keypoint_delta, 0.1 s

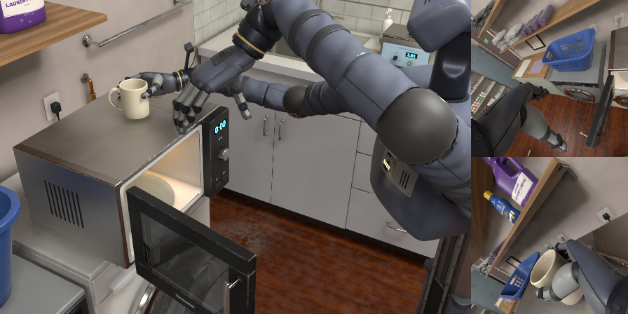R -288 691 1409, -51 5 -86, -86 0 51, 70, tips 15 4 125, 21 89 125, 4 90 125, -12 90 121, -28 89 109. L -36 461 840, 0 100 0, 97 0 26, 96, tips 15 12 123, 21 -106 124, 4 -106 125, -13 -107 122, -28 -104 102. Camera 1913, 0 54 84, 100 -1 0

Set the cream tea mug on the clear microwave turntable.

R501486499487501508512500493t501534496i500484499m500493499r500495500l501497501 L501500499501499500501499500
